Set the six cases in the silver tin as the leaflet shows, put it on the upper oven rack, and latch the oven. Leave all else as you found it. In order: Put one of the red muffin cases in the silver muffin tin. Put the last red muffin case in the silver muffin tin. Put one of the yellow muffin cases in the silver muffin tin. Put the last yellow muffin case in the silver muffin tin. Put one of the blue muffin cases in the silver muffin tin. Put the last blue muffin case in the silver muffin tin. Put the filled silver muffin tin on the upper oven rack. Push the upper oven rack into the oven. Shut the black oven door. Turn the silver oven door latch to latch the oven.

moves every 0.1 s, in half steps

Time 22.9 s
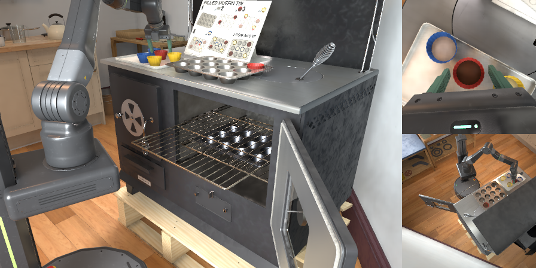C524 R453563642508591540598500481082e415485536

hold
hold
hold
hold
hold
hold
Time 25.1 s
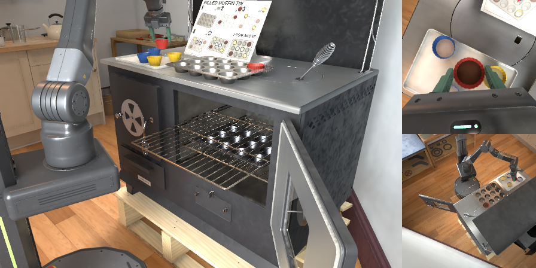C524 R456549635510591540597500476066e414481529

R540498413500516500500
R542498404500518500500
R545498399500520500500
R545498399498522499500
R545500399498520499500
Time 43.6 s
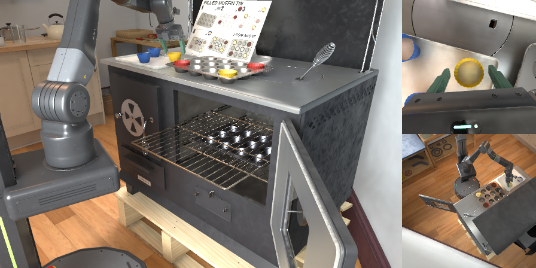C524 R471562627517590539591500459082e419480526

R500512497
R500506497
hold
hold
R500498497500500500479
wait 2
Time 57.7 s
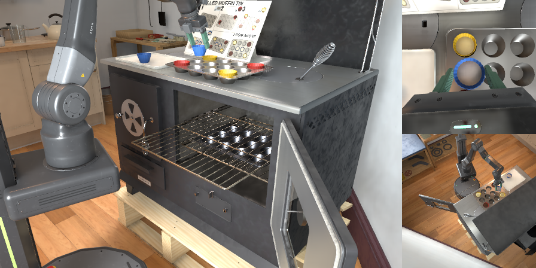C524 R502550589528590533575500434066e424471505

R554498433498514499500
R537498453500510500500
R522498471500506500500
R509498484
hold
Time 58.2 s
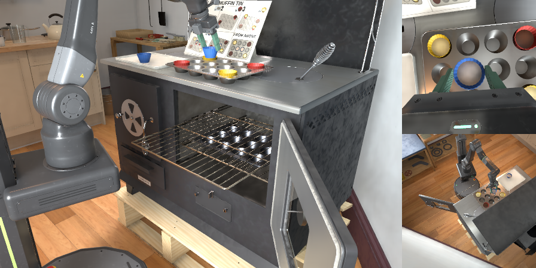C524 R512550578531590530570500428066e427470502

hold
hold
hold
R498504499
R498512499
R498526499
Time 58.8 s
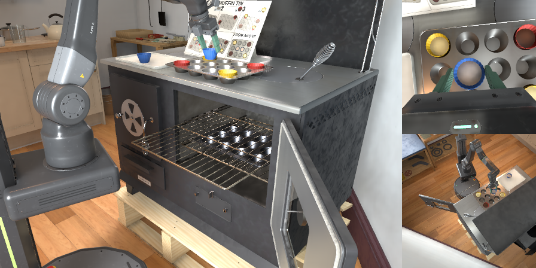C524 R512552578531590530570500428066e427470502

R498536499
R498540499
R497538497
R497530497
R498522499
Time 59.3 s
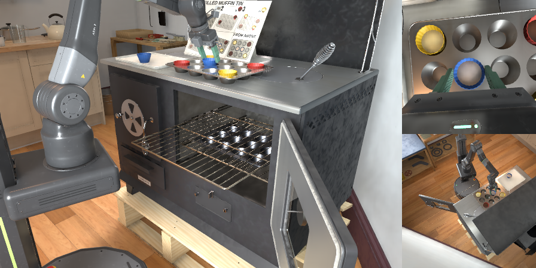C524 R511562578531590530570500428066e429472505

R500512497
R500506497500500500514
R497500497500500500510
hold
hold
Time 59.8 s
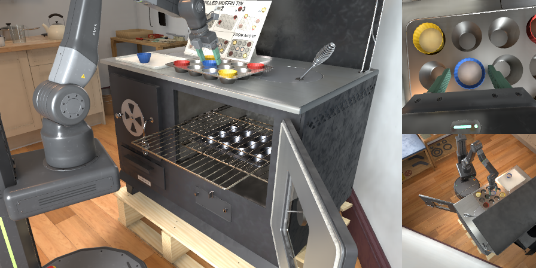C524 R511563578531590530570500428076e429472506

R500498497
hold
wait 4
R498488499
R497478500
R486464504500498500500
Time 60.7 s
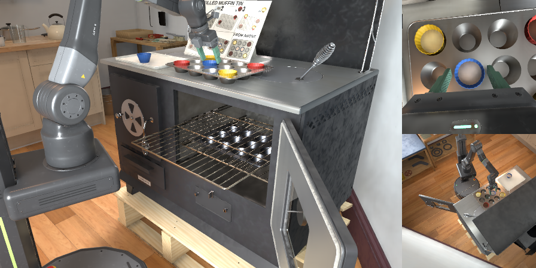C524 R511561578531590530570500428076e429472505

R472458511500494500506
R451462527500490500500
R431474538500484500500
R412486551500480500500
R402492553499480502500
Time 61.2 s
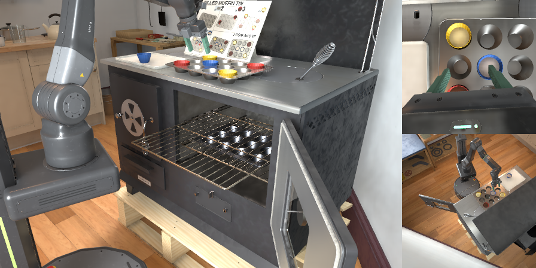C524 R497553587527590533577500437082e422469503

R398496555499478502500
R398498555500478500500
R397498556500478500500
R397496556499478502500
R399496556500478503500
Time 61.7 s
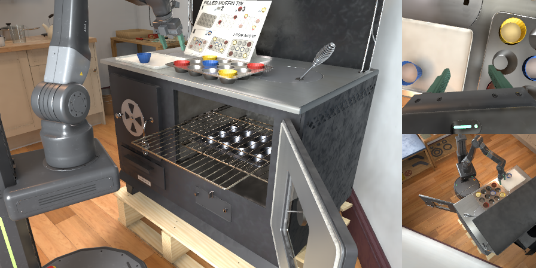C524 R470553602520591536588499453082e414469506

R399498556500478503500
R398498555499478502500
R401496555500478500500
R410496550502480501500
R424498540500482503500
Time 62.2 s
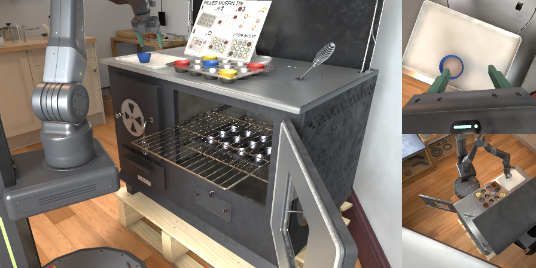C524 R444552618512591539596499471082e407471512

R445498527499488502500
R466496515500492500500
R484498507
hold
hold
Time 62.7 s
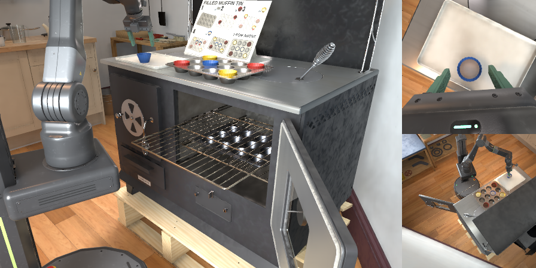C524 R435552623509591539598499478082e405472514

hold
hold
hold
R503498497
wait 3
R500504500
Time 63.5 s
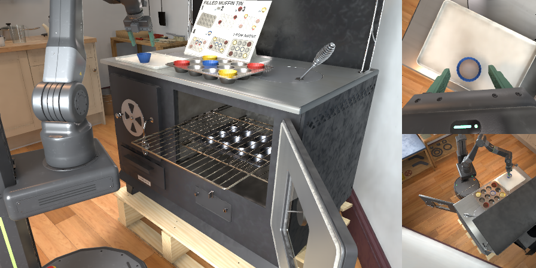C524 R436552623509591539597500478082e405472514

R500510500
R500520503
R500526503
R500530503
R502528501502500501500
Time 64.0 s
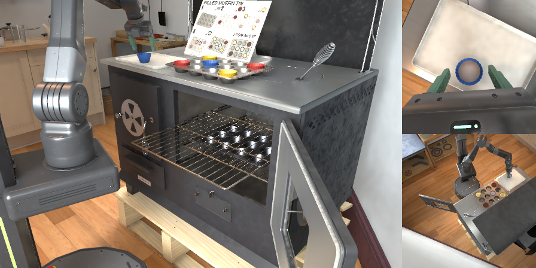C524 R436558624509591539597500478082e405473517

R501526498
R501520498
R500512497
R500506497
hold
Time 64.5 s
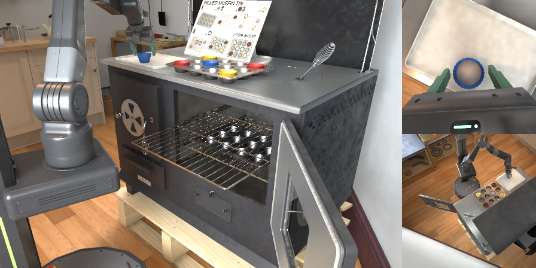C524 R436563624509591540597500478082e406474519

hold
R500498497500500500479
hold
hold
hold
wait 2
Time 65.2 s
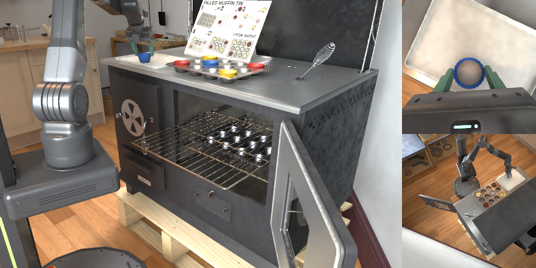C524 R436563624509591540597500478066e406474519

hold
R501492498500500500493
R500482497
R498468499500500500504
R498456499
R500450497
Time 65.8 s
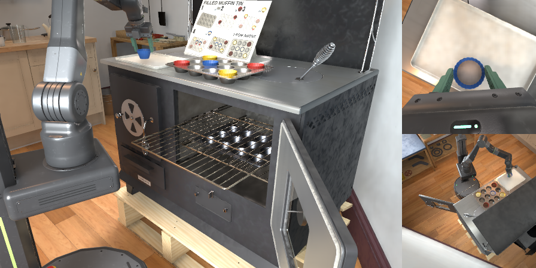C524 R436558624509591539597500478066e406473517

R500452497
R500464497
R501476498
R500488497
hold
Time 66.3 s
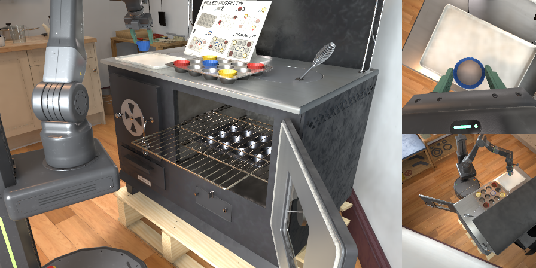C524 R436550624509592539597500478066e405472515

hold
hold
R511498491500504500500
R523498483500508500500
R544498470500516500500
R565498458500524500500
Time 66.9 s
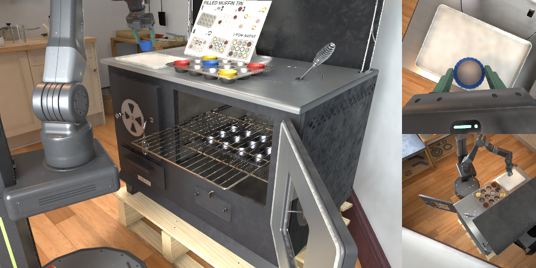C524 R441550621511592539596500472066e407471513

R581498445500530500500
R590498438501534498500
R596498434501534498500
R596498434500534500500
R594500436500536500500
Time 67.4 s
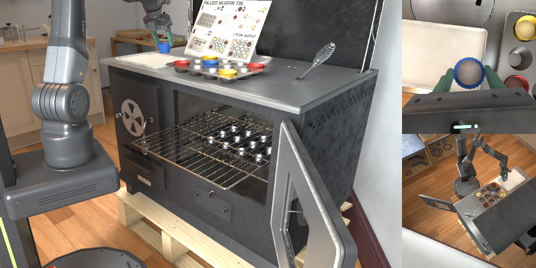C524 R464550605522591534583501445066e412469506

R594500436498536499500
R596498434498536499500
R596498434500536500500
R593498435500536500500
R593498435498536499500
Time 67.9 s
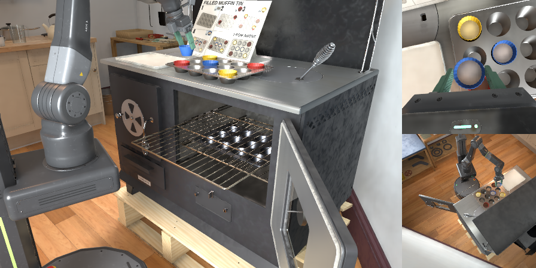C524 R490550588531592525561501421066e418469503

R593498435498534499500
R593500435500534500500
R594498433501536498500
R593498435500536497500
R582498441498532499500
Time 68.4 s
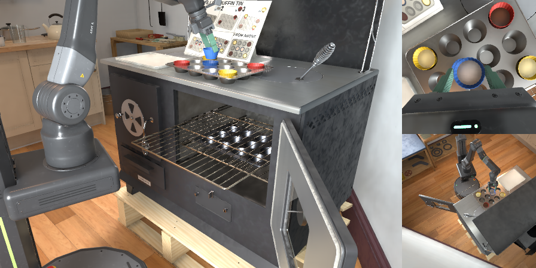C524 R515550571538591513532500405066e427470503

R568498451500526500500
R548496462500518500500
R529498475498512499500
R512498489
R503498497501502498500
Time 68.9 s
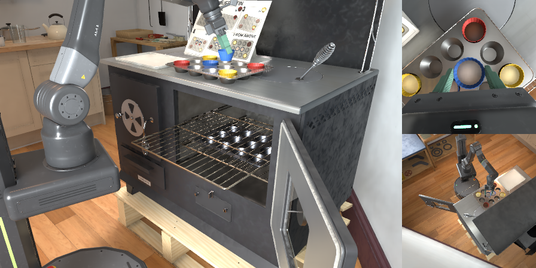C524 R527550562540592507517500401066e433472504

hold
hold
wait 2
R496498499
hold
R497498500
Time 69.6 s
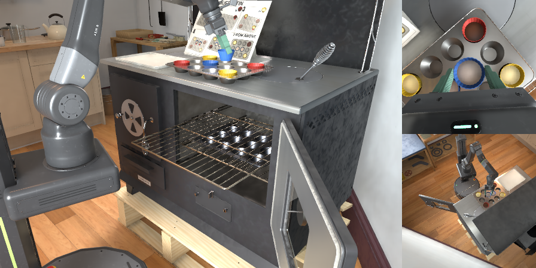C524 R526550563540591507517500401066e432472504

hold
hold
R498504499
R497512497
R498526496
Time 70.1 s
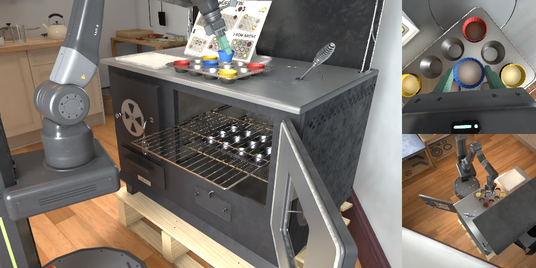C524 R526551563540591507517500401066e433473504

R500536497
R500542497
R498538499
R497530497
R497520497500500500500
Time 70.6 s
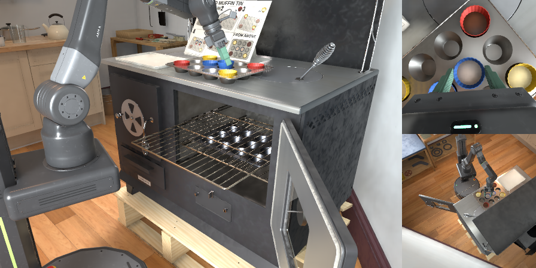C524 R526561563540591507517500401066e435474507

R497512497
R498506499500500500514
R498502499500500500510
hold
R500498497
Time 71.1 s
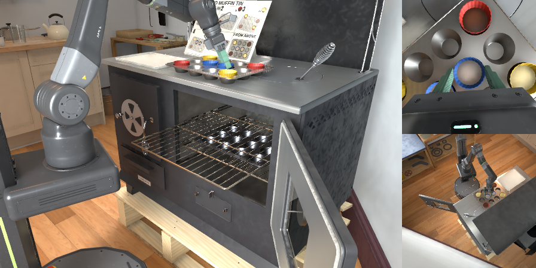C524 R526563563540591507517500401066e435474507

hold
hold
hold
hold
R498490499
R498478499
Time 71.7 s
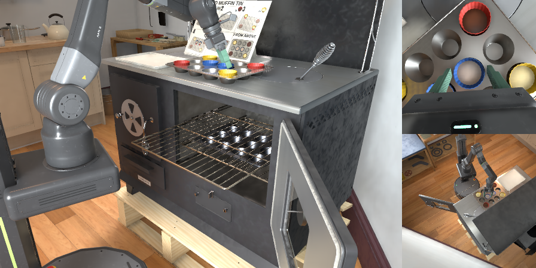C524 R526562563540591507517500401076e435474507

R496466505507500498500
R492458509514502496500
R486456517526502491500
R481462523539502488500
R475468526547504488500
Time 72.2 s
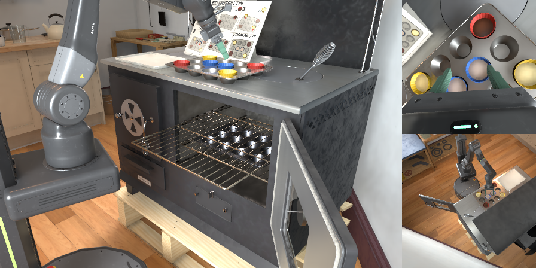C524 R523552567546585526516521404076e429470501

R469472527552504489500
R465474523554506489500
R463476516556506490460
R459478507556508493460
R457480498556508496460
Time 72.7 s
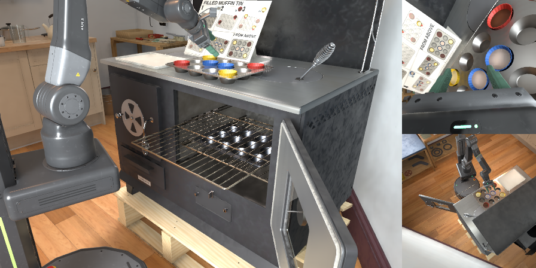C524 R514547572556558559514564424072e419465490

R454482489555508497500
R454486479555508497461
R454488468554510499500
R451492458554510501500
R452502448551510502500
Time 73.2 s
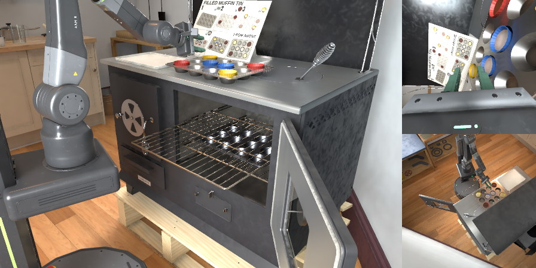C524 R501544564562523575509593463028e413463484

R454518440547510503500
R456536431542512507500
R459550425535512509500
R460556427528510508500
R466558435522510505500
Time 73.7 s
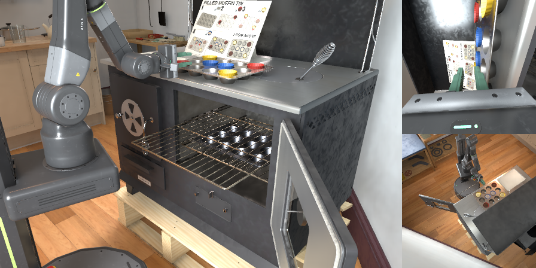C524 R490555545569503572501600494022e418465491

R478554452515508505500
R486546470509504502500
R493534486
R498522496
R500510500
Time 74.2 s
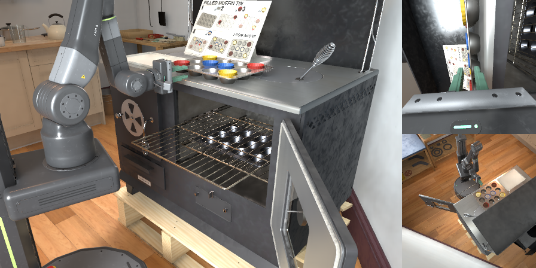C524 R487564540571500570500600500022e431473506

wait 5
R500500500
hold
hold
hold
R503500503
R509500508
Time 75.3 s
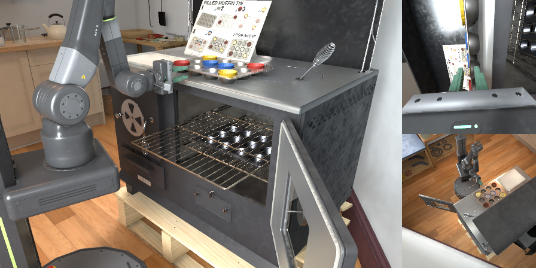C524 R488564540571500570500600500022e431473507

R518500516
R526500525
R531500532
R534500534
R532500530
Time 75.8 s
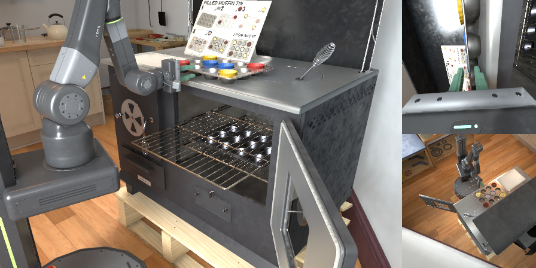C524 R495565547571500570500600500022e433474508

R528500526
R522500521
R515498516
R509498508
R505498504
